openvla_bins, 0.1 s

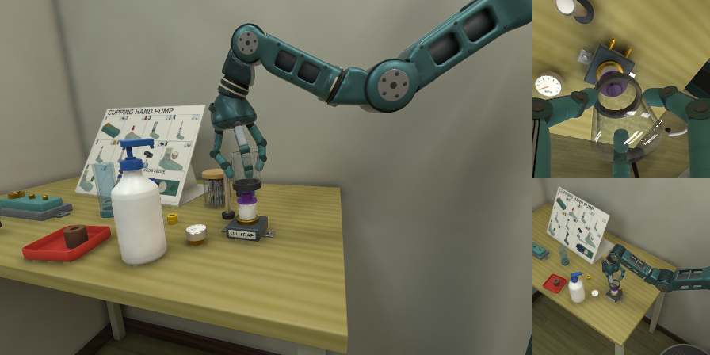R -45 -17 533, 21 96 18, 93 -14 -33, 55, tips 0 -36 152, 31 18 152, -31 18 152. Base. Camera 261, -2 -97 -24

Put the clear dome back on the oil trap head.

128 131 129 128 128 128 70 128 128 128 128 128 128 128 128 128 128 128 128
